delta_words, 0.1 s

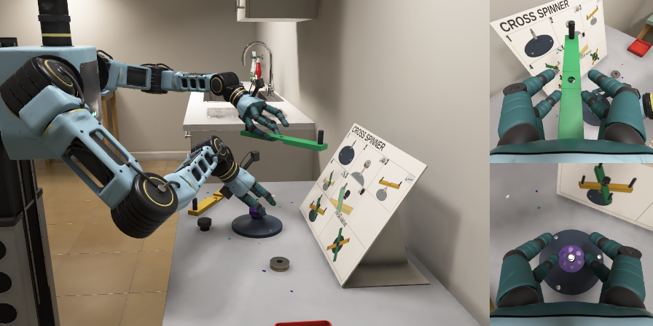R 45 434 1069, 59 73 35, 51 0 -86, 51, tips 19 -34 131, 19 34 131, -19 27 131, -19 -27 131. L 85 250 1156, 66 52 -55, -64 0 -77, 46, tips 19 31 131, 19 -31 131, -19 -23 131, -19 23 131. Base. Camera 502, 0 29 96, 100 -1 0

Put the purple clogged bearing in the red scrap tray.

R up 29 open 1t500500500i500500500m500486496r500514496 L right 0 close 1t500500500i500500500m500514496r500486496 B500500500
